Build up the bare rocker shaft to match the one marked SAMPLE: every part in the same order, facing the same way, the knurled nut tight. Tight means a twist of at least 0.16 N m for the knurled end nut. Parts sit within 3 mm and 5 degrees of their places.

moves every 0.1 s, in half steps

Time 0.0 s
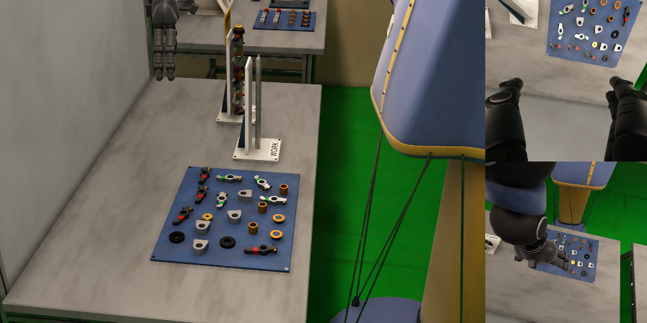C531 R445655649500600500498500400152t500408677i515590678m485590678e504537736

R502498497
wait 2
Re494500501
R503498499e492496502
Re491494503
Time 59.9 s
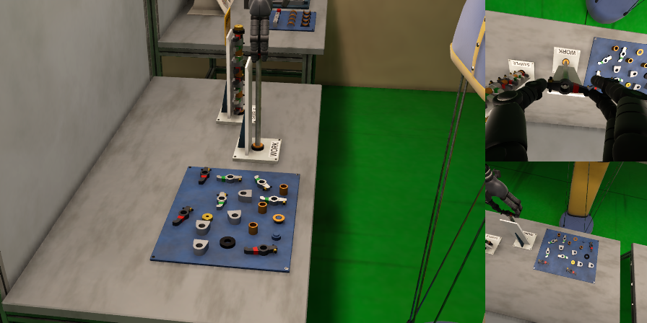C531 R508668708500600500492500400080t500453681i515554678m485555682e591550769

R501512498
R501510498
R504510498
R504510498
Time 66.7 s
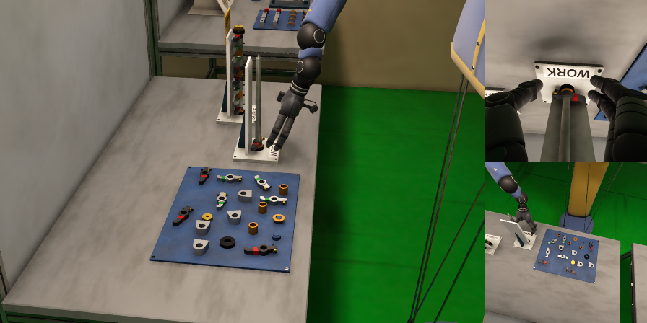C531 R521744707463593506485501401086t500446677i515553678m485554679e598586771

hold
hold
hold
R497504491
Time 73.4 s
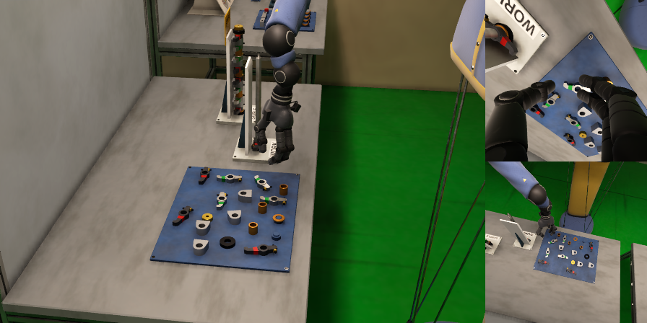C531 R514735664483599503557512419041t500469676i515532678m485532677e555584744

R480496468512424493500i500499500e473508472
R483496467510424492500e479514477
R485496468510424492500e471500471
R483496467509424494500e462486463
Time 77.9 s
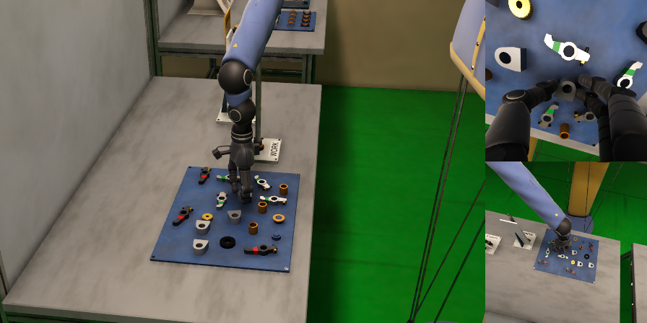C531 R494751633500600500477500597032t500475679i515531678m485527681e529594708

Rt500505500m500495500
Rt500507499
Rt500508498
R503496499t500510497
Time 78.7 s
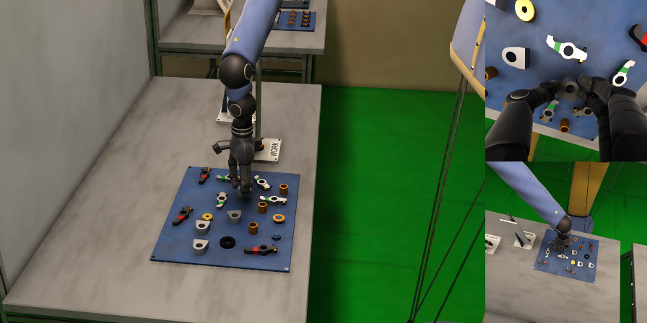C531 R494745633500600500477500597028t500481678i515531678m485531683e529591709

R503434509500522500500
R505424518500538500500
R506420528500554500500
R508424534500568500500e527468549
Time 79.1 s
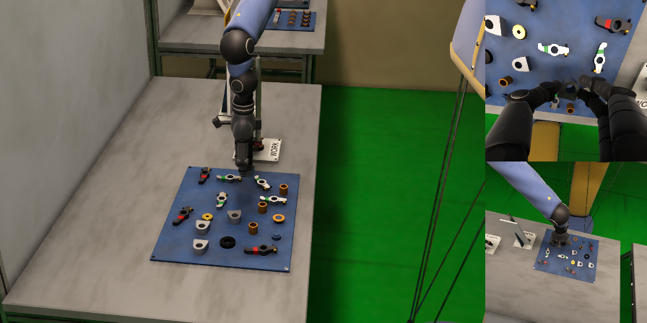C531 R495729638499600500511500599027t500481678i515531678m485531683e533584719

R509426537501572498500e528470548
R507422536501574498500
R509424537501574498500
R509424537500574500500
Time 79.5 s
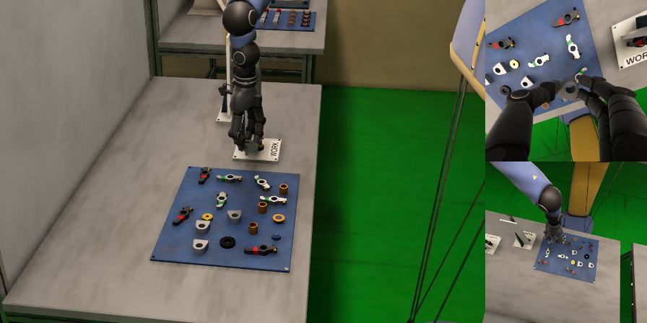C531 R496713646499600500562500578027t500481678i515531678m485531683e541578730

R509426537500574500500
R509426537501574498500e531470537
R507424536501574498500
R506424535501574498500
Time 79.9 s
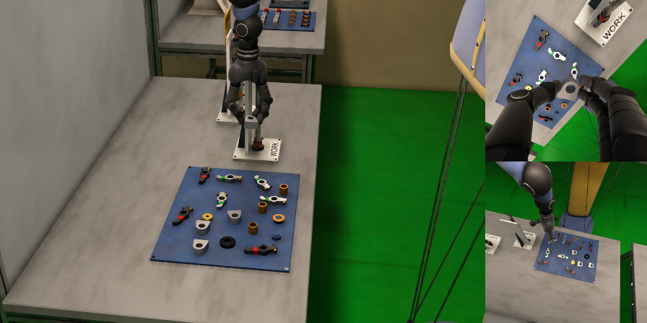C531 R498697655499600500594501533027t500481678i515531678m485531683e549571740

R509424537501574498500
R509424537501574498500
R510426535501572498500
R508424534500572500500
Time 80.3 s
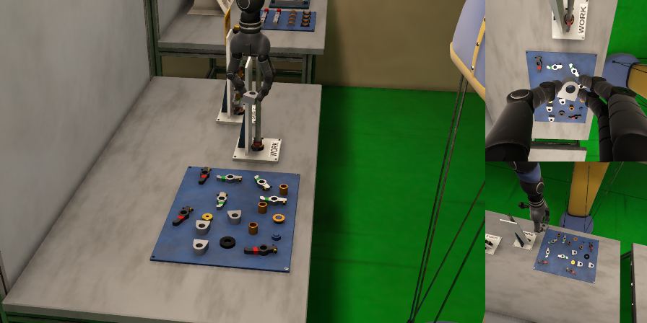C531 R499681664499600500597500478027t500481678i515531678m485531683e557566748

R507424536500574500500
R510426543501576498500
R511430553501574498500
R514438562501572498500e552462537
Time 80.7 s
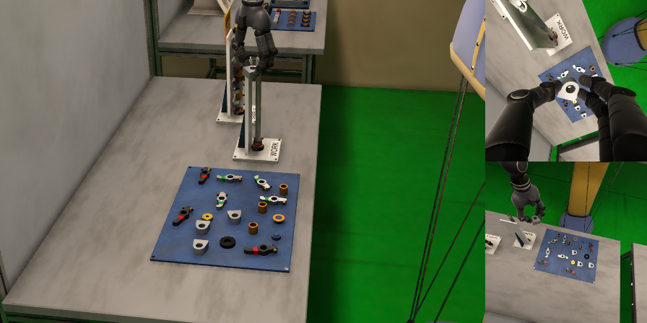C531 R501666675499600500570500429027t500481678i515531678m485531683e567561756

R517450576501566498500e558446536
R517460586501558498500e564460538
R517474593500550500500e569468536
R521486595500544500500e572466536
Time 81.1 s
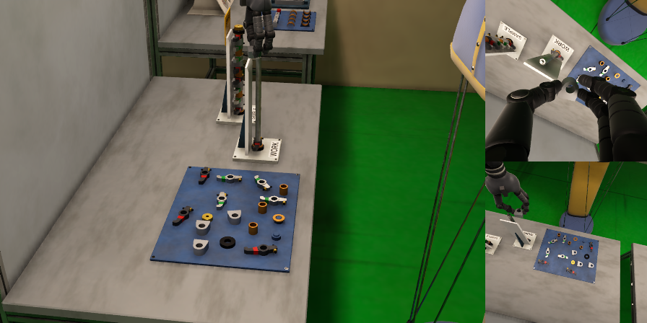C531 R505659695500600500534500406027t500481678i515531678m485531683e581551764

R520496590501540498500e562468529
R515506575501532498500e549482523
R510518547503520499500e529502514
R506524516502508501500e508510503
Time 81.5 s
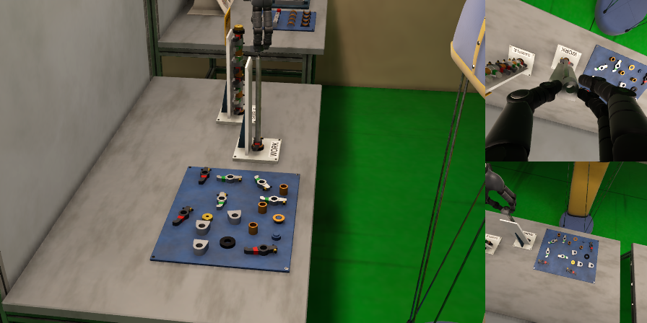C531 R507662709500600500514500401027t500481678i515531678m485531683e592547769

R503520499
R502508497
R502500497
hold
hold
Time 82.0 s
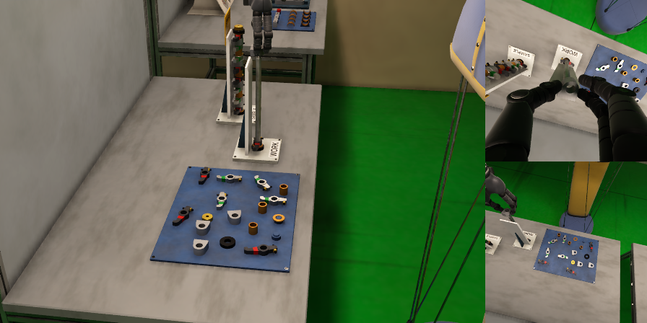C531 R507664709500600500514500401027t500481678i515531678m485531683e592548769

R502506504
R502514508
R502518504
R503520499
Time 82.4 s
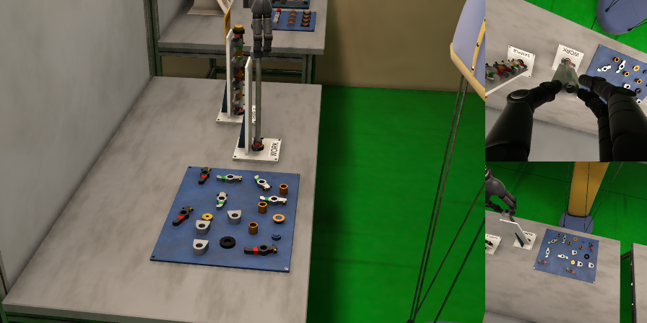C531 R507667710500600500514500401027t500481678i515531678m485531683e592550769

R502518497
R502514497
R501512498
R504512498
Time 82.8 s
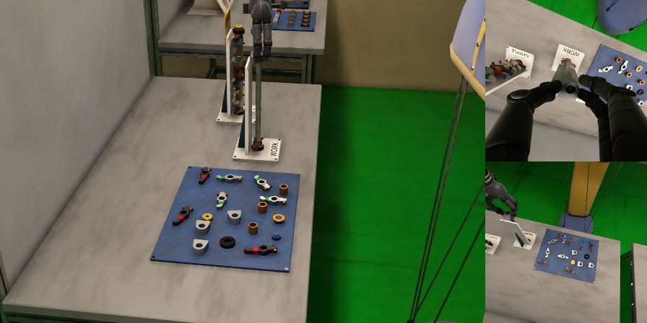C531 R507671710500600500514500401027t500482678i515531678m485531683e591551769

hold
R502504497t500505498
hold
hold
R502500497
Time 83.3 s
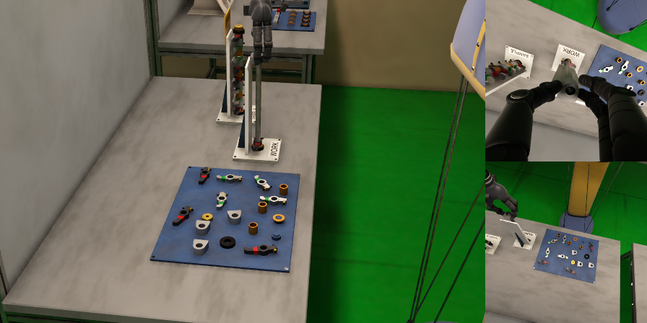C531 R507673711500600500514500401027t500482678i515531678m485531683e591552769

R505502496
R505506496
R504510498
R502510497
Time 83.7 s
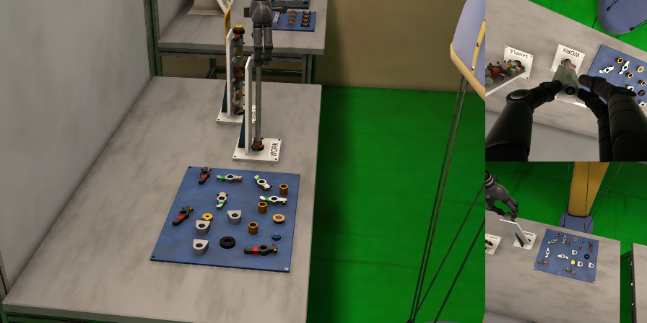C531 R508674710500600500514500401027t500481678i515531678m485531682e591552769

R502508497
hold
hold
hold
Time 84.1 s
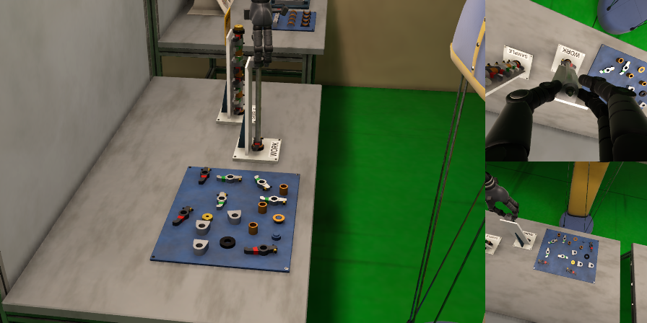C531 R508676710500600500514500401027t500481678i515531678m485531682e591553769

R504514498501500506500
R507530497503500514500e517512507
R508540498505500522500
R509542497506500528500
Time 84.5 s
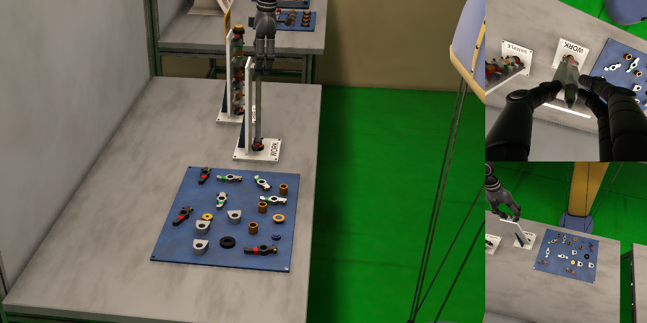C531 R508682711491600502514503401027t500481678i515531678m485531682e595555771

R509542497505500529500
R509542497503500531500
R509544497504500534500
R509546497505500532500
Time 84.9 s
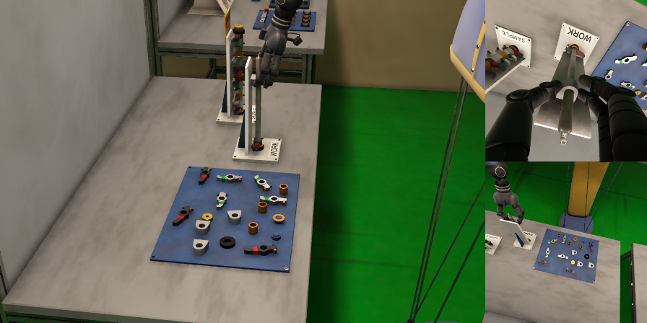C531 R509694710467594506512510401027t500481678i515531678m485530682e605562775

R507554497503500521500
R504562498501500510500
R502570497
R501578498
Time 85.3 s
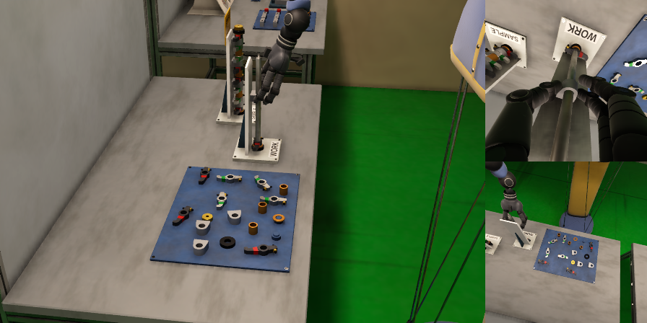C531 R509709710461592507511512401027t500481678i515531678m485530682e605568775

R503580499
R503580499
R503580499501500503500
R503582499
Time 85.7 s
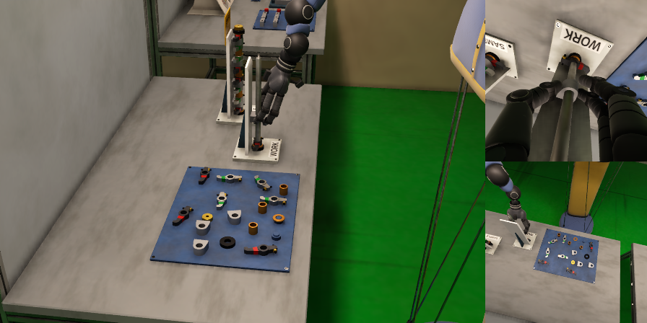C531 R509727711460592507511513401027t500482678i515531678m485531682e599576772

R503574499
R503562499e491544489
R503546499e500538493
R503532499
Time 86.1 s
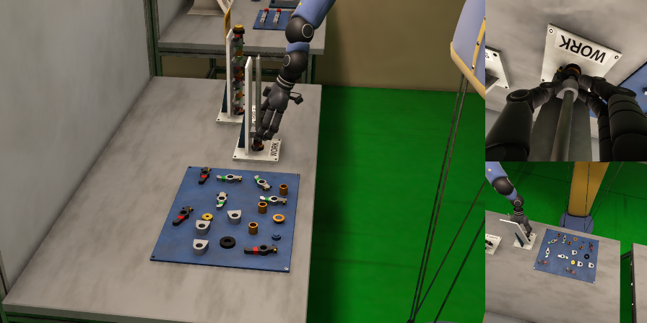C531 R509740711460591507512513401027t500482677i515531678m485531682e595584770

R503520499
R501510498
R501504498
hold
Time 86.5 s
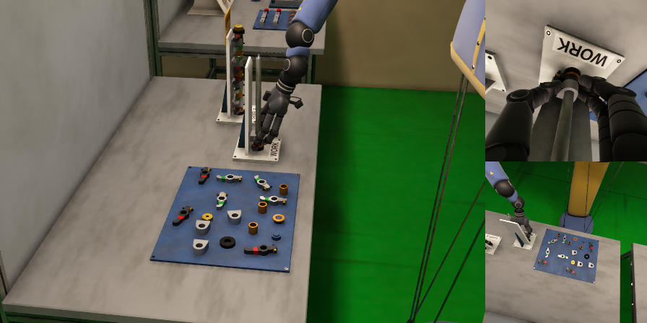C531 R509743710460591507512512401027t500482677i515531678m485531682e594586769

hold
Rt500501499i500503500m500497499
Rt500497499i500505501m500506501
Ri500505500m500507501
Rt500497499i500505500m500507501
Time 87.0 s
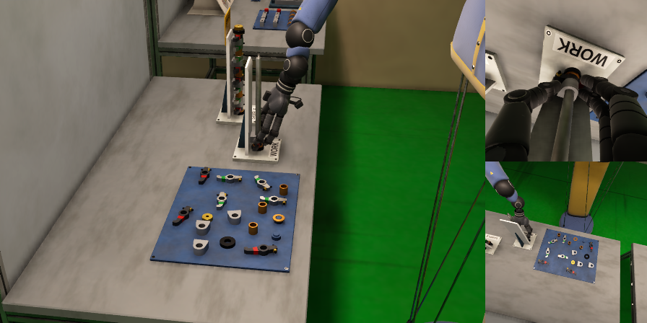C531 R509743711460591507512512401033t500480677i515535679m485535683e594586769

Rt500497499i500504500m500503499
Rt500496500i500505500m500503499
Rt500495500i500505500m500503499
Rt500494501
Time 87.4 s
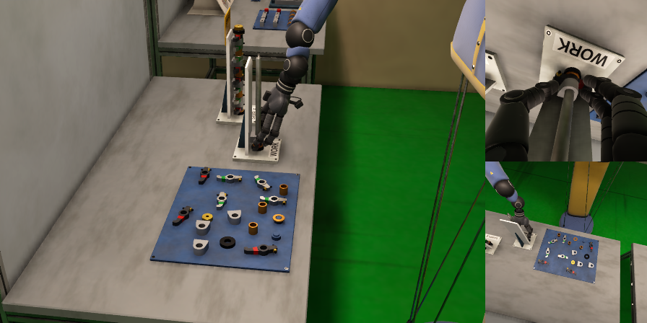C531 R509743711460591507512512401043t500475676i515541678m485539682e594586769

Rt500495500i500505500m500503499
Rt500495500i500504500
Rt500495500i500504500m500503499
Rt500494500
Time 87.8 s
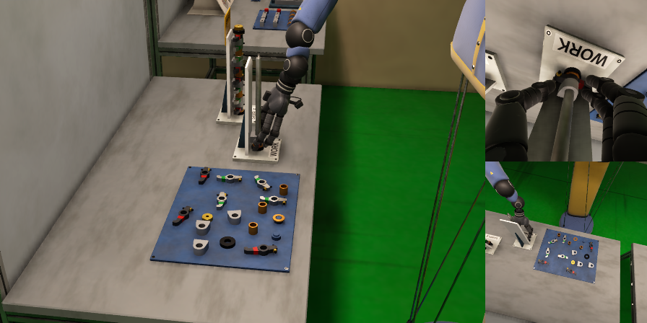C531 R509743711460591507512512401053t500469676i515545678m485542681e594586769

Rt500495500m500503499
R504496498t500492500i500494500m500497497
R515492496t500485500i500502500m500504497
R529486495t500481500i500508500m500510498
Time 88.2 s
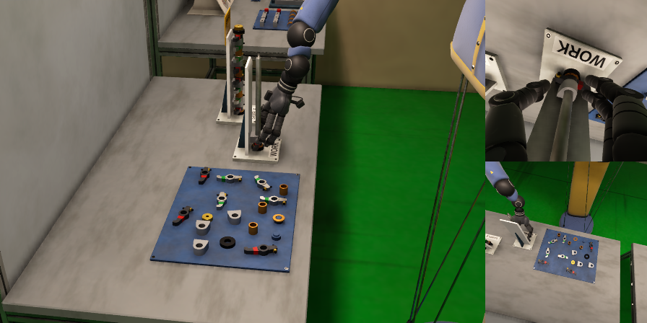C531 R511742710460591507511513401065t500456677i515545678m485543679e595586769

R543482493
R552478484
R549478463495506497500
R535478437493512493500e478498493
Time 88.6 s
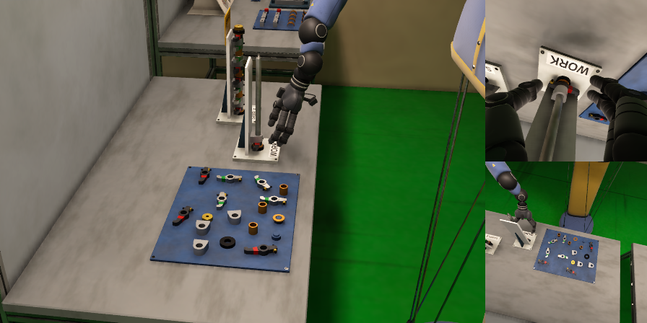C531 R520739706461592506510511401085t500445677i515553678m485552678e601585772

R510484416492518490500e438508474
R490488402490522486500e416516461
R485490399491524484500e407520453
R484490398491526484500e402520445
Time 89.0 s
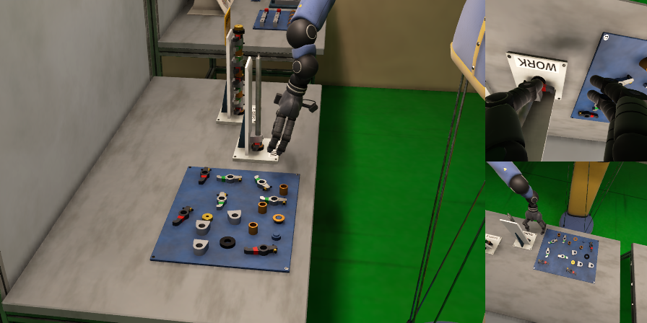C531 R520736684471595505493503400085t500445676i515553678m485553678e585587764

R485490399490532486500e406522440
R489492401488538485500e413522440
R490492402487548487500e418524436
R493494406487560487500e428530438
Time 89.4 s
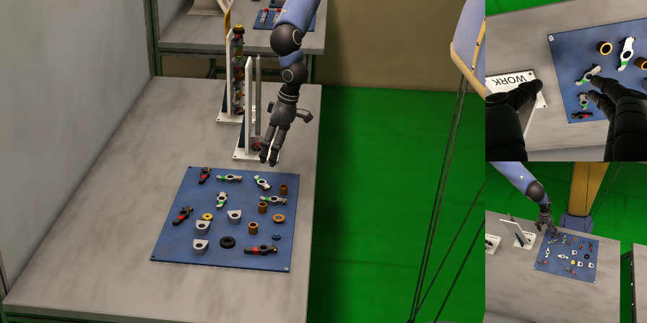C531 R518735663481598503461495408085t500445676i515553678m485553678e566592751

R496496416488566489500e443530445
R497496421489570491500e449528450
R498496424489570491500e455528449
R500498423491572489500e458530448
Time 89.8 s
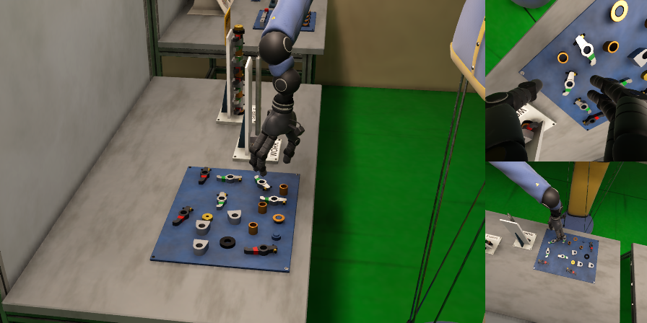C531 R517735646490600502419493441085t500445676i515553678m485553678e554599739

R499498425492570490500e460530447
R498498424494570491500e463532447
R498502431496566492500e469532449
R499510440498556492500
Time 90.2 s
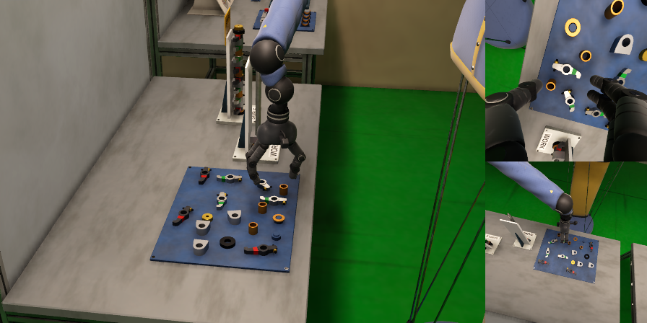C531 R517736631498600501401498488085t500445676i515553678m485553678e546605727

R500524460499538494500
R504534479499518497500
R503526492
R502512497499502502500
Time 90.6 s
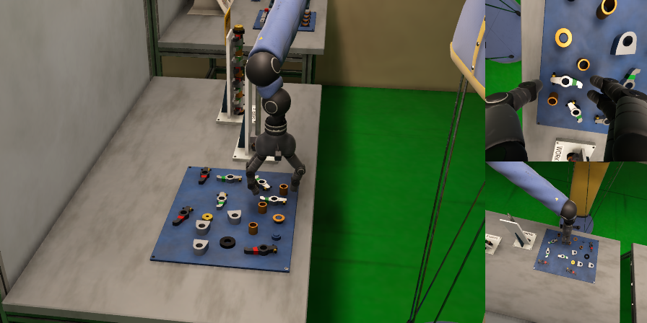C531 R517742626500600501400500502085t500445676i515553678m485553678e544611721

R501504498
R501500498
hold
hold
R499512497
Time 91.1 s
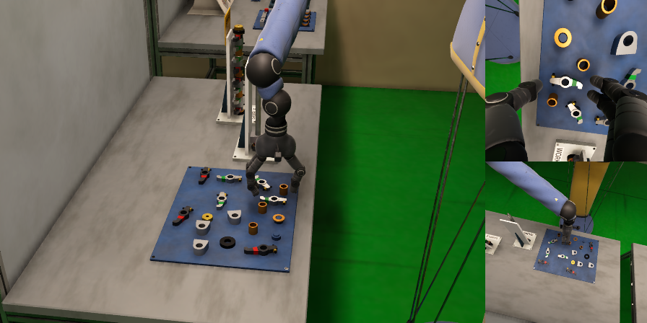C531 R517743626500600500400500502085t500445676i515553678m485553678e544612722

R499524497
R499532497
R499530497e500514493
R501524498e499508494
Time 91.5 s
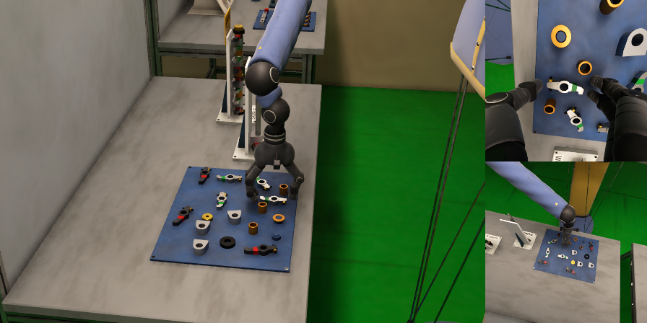C531 R516749626500600500400500502085t500445676i515553678m485553678e544615720

R503512499
R503504499
hold
hold
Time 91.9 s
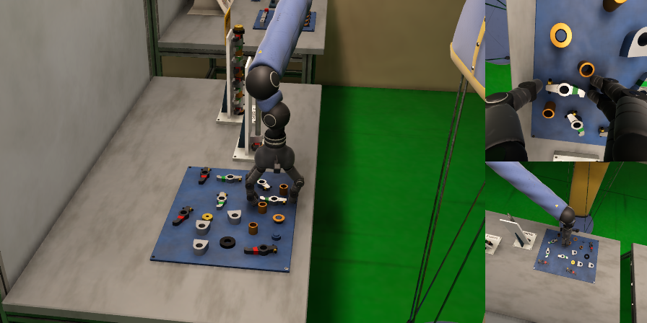C531 R516751626500600500400500502085t500445676i515553678m485553678e544616719

Rt500513500m500490500
Rt500512502m500491501
Rt500509502m500495502
Rt500506503m500495502
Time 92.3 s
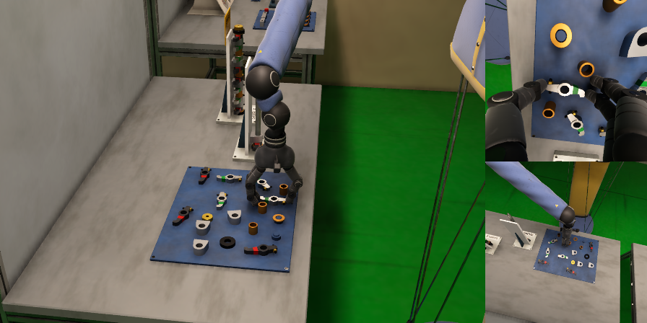C531 R516751626500600500400500502075t500453678i515553678m485548680e544616719

Rt500506503m500495502
Rt500507502m500495502
Rt500510501m500494502
Rm500492501
hold
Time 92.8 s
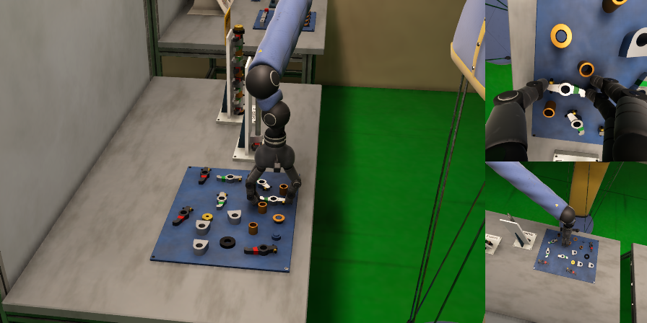C531 R516751626500600500400500502074t500455681i515553678m485549682e544616719

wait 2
R500494500
R500482500
R502466501
R503452502500498500500t500505500
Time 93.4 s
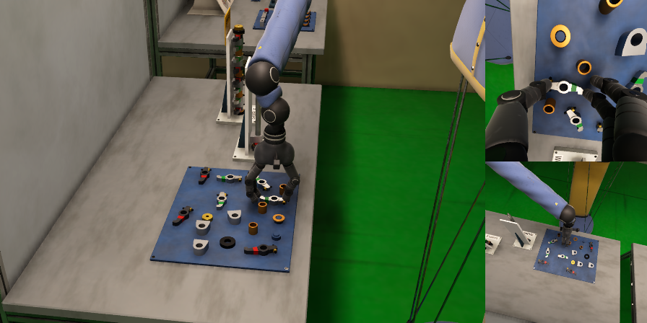C531 R516747627500600500400500502063t500462681i515553678m485542682e544614721

R502432511500490500500
R500422522501480498500e500448529
R499446516501484498500t500501500e498460521
R499482504
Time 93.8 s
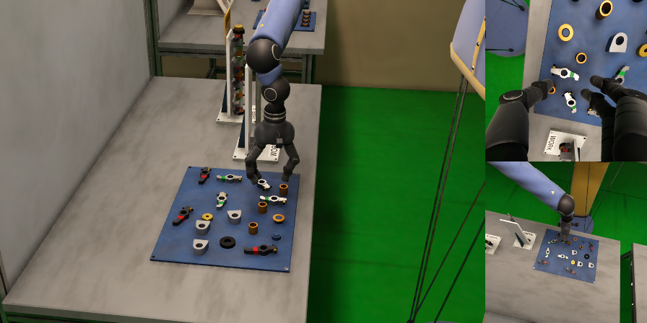C531 R516734630500600500400500492060t500464681i515553678m485540682e544605726

hold
R501498498500500500500t500502498i500489500m500492497
R503508499500498500500t500494496i500487500m500499496
R504522501500496500500t500485496i500497500m500509497
